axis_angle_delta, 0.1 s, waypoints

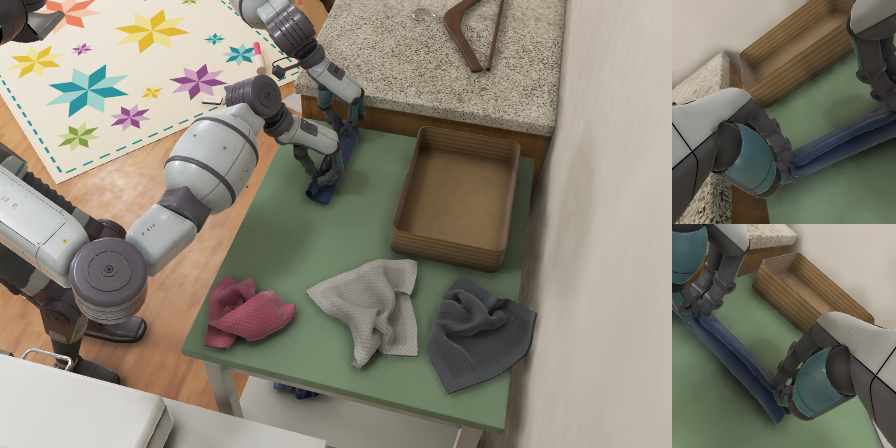R 722 129 57, 0 1 -100, 98 19 0, 0, tips 21 54 151, 31 69 154, 6 67 152. L 733 297 56, 0 0 -100, -100 4 0, 0, tips 23 -51 151, 31 -69 154, 7 -64 152. Camera 1004 -855 1079, -16 63 -76, 97 23 -1

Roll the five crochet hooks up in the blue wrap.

right position: -0.1 -0.1 0.0; rotation: -0.89 0.29 0.34 0.5; gripper: 0.1; thumb: 0.3 2.2 -1.0; index: -0.2 -1.7 -0.7; middle: 0.1 -0.5 -0.2
left position: -0.2 0.0 -0.2; rotation: 0.42 0.38 -0.82 0.6; thumb: 0.2 -2.2 -0.9; index: -0.2 1.9 -0.8; middle: 0.0 0.5 -0.3
